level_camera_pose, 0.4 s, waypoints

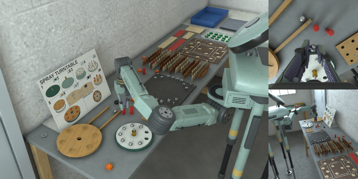R -61 894 1170, -1 100 1, 95 0 30, 18. Base. Camera 992, 0 56 83, 100 1 0
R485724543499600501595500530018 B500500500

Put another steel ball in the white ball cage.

R510726516500600500595499530000
